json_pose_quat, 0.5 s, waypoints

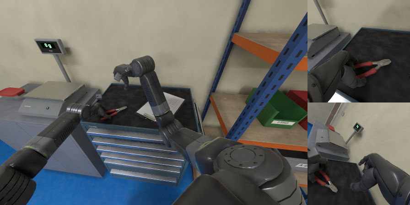R 608 -254 213, 41 3 -91, 90 16 41, 45, tips 15 5 125, 15 88 126, 6 43 74, -10 40 66, -22 39 60. L 647 -145 15, -4 -52 -85, -100 8 0, 33, tips 16 -14 124, 15 -80 125, 6 -43 75, -10 -40 66, -21 -39 60. Camera 62 -54 523, 62 -48 -63, -61 -79 0
{"right": {"position": [0.608, -0.254, 0.213], "rotation": [0.151, 0.630, 0.747, 0.149], "gripper": 0.045, "thumb": [0.015, 0.005, 0.125], "index": [0.015, 0.088, 0.126], "middle": [0.006, 0.043, 0.074], "ring": [-0.010, 0.040, 0.066], "little": [-0.022, 0.039, 0.060]}, "left": {"position": [0.647, -0.145, 0.015], "rotation": [0.197, 0.651, -0.710, 0.183], "gripper": 0.033, "thumb": [0.016, -0.014, 0.124], "index": [0.015, -0.080, 0.125], "middle": [0.006, -0.043, 0.075], "ring": [-0.010, -0.040, 0.066], "little": [-0.021, -0.039, 0.060]}}

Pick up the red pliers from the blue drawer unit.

{"right": {"position": [0.604, -0.248, 0.215], "rotation": [0.075, 0.685, 0.694, 0.209], "middle": [0.006, 0.043, 0.075], "little": [-0.022, 0.040, 0.060]}, "left": {"position": [0.647, -0.145, 0.014], "gripper": 0.016, "thumb": [0.017, -0.042, 0.118], "index": [0.018, -0.052, 0.119], "middle": [0.006, -0.043, 0.071], "ring": [-0.010, -0.040, 0.063], "little": [-0.020, -0.040, 0.056]}}
